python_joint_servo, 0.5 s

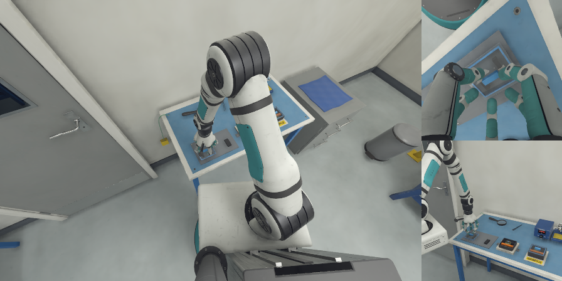R joints -26 40 122 0 18 3, 440 184 63, 0 0 -100, 92 39 0, 46, tips 0 -32 147, 29 -10 146, 18 25 147, -18 25 147, -29 -10 146. Torso joints 755. Camera 8 184 902, 49 -3 -87, -6 -100 0
arm.servo_j([-0.451, 0.696, 2.124, -0.004, 0.322, 0.050])
arm.gripper.move(0.046)
arm.move_thumb(0.000, -0.032, 0.147)
arm.move_index(0.029, -0.010, 0.146)
arm.move_middle(0.018, 0.025, 0.147)
arm.move_ring(-0.018, 0.025, 0.147)
arm.move_little(-0.029, -0.010, 0.146)
torso.move(0.755)

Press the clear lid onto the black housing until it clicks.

arm.servo_j([-0.450, 0.762, 2.099, -0.004, 0.280, 0.050])
arm.move_index(0.030, -0.010, 0.147)
arm.move_middle(0.019, 0.025, 0.147)
arm.move_ring(-0.019, 0.025, 0.147)
arm.move_little(-0.029, -0.009, 0.147)
